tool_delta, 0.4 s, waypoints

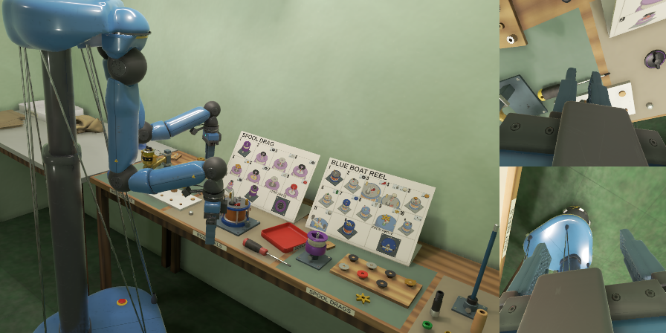R -64 732 1257, 0 100 0, 1 0 -100, 94. L -124 710 1890, 0 100 -1, 38 -1 -93, 19. Base. Camera 862, 3 36 93, 100 -8 0

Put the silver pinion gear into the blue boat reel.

R500500500 L493383511501500475500 B500500500
